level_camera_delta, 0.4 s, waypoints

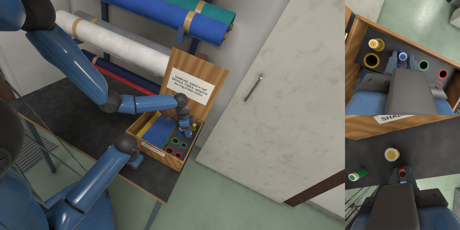R -25 703 395, 11 97 23, 90 0 -43, 21. L 249 674 611, 45 89 -9, -18 0 -98, 30. Base. Camera 753, 15 67 73, 97 -22 0

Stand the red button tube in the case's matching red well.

R505470499500500500496 L488470501500500499500 B500500500
